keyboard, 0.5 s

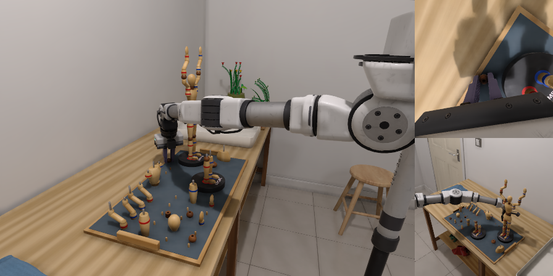R -160 459 998, -6 99 16, 90 -2 44, 18. Base. Camera 486, 0 34 94, 100 -1 0

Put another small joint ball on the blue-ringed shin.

> a4 r33 s3 e2 x18
